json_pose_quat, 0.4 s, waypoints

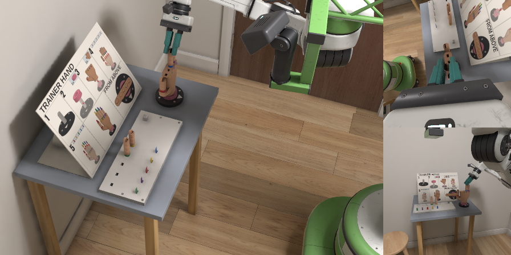R 802 -187 213, 8 64 -77, 99 -13 0, 16. Base. Camera 461 1322 1641, 11 -64 -76, -98 -20 3
{"arm": {"position": [0.802, -0.187, 0.213], "rotation": [0.225, -0.706, -0.621, -0.256], "gripper": 0.016}, "base": [0.000, 0.000, 0.000]}

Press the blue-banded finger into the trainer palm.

{"arm": {"rotation": [0.225, -0.706, -0.620, -0.256], "gripper": 0.028}}
